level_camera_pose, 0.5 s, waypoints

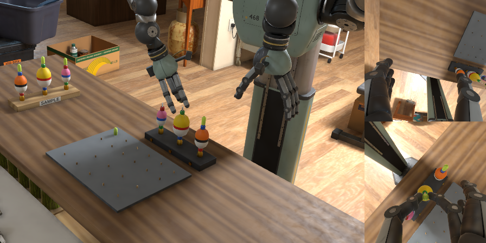R 46 640 1393, 50 87 -4, -5 -2 -100, 7, tips 0 -13 145, 23 78 145, 0 12 147, -23 78 145. L 249 498 1084, 0 100 0, -82 0 57, 126, tips 0 76 145, 23 -74 147, 0 -74 147, -23 -74 147. Base. Camera 844, 4 46 88, 100 -8 0
R511660598550587496495498400007t500500500i500500500m500500500r500500500 L562624521500600500418500557126t500500500i500500500m500500500r500500500 B500500500

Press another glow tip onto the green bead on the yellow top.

R513665598550587494495496400000t500514493i500501500m500475488
